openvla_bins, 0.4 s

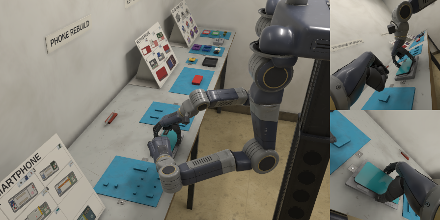R 12 123 1432, -4 85 53, -96 -18 22, 81, tips 15 -1 124, 24 94 125, 7 94 125, -10 39 63, -21 39 57. L -15 149 1267, -16 24 96, 12 97 -22, 0, tips 21 -44 80, 18 -48 124, 6 -43 74, -10 -40 66, -22 -39 60. Base. Camera 849, 2 -87 -49

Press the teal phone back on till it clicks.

128 125 127 128 128 128 214 128 128 128 128 128 128 128 128 128 128 129 129 128 129 129 128 128 128 128 128 128 0 128 128 128 128 128 128 128 128 128 128 128 128 128 128 128 128 128 128
